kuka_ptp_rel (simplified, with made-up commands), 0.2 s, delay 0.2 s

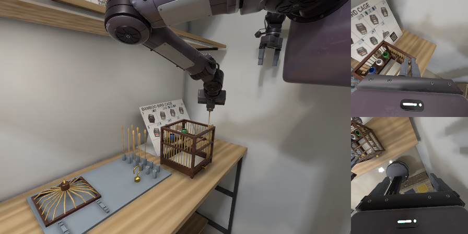R joints -17 139 23 111 -68 42 138, 439 -313 528, 0 0 -100, 0 -100 0, 110. L joints 78 45 -108 119 -17 -36 94, 486 -1 314, 57 -50 -66, -66 -76 0, 7. Torso joints 944. Base. Camera -112 544 487, 83 -50 -27, -51 -86 4

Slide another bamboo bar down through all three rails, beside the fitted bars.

R: PTP_REL {A1 -0.11, A2 -0.07, A3 -0.02, A4 0.07, A5 0.10, A6 -0.15, A7 0.08}
L: PTP_REL {A1 -2.77, A2 -1.88, A3 -3.07, A4 -3.83, A5 6.41, A6 0.80, A7 -4.16}
L: GRIP(4.3)
SET_torso({t1 1.1})
